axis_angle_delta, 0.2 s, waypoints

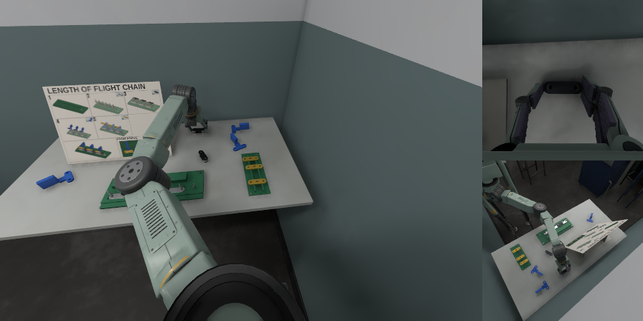R 983 148 25, 44 0 -90, -1 -100 0, 66. Base. Camera 237 -7 529, 70 -6 -71, -8 -100 0

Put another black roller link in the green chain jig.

position: -1.0 0.1 1.7; gripper: 5.7
base: 0.0 0.0 0.0
